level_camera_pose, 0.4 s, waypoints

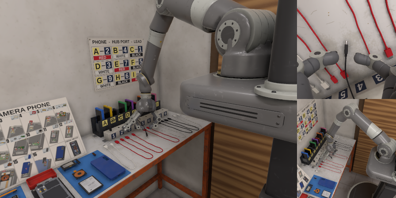R -29 441 948, -2 99 -13, -98 -5 -21, 27, tips 0 -26 158, 30 125 157, 0 24 160, -30 125 157. Base. Camera 1267, -1 27 96, 100 4 0
R493610487498599487402495479027t500500500i500500500m500500500r500500500 B500500500

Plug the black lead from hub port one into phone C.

R492621487497599488402495479027i500500499
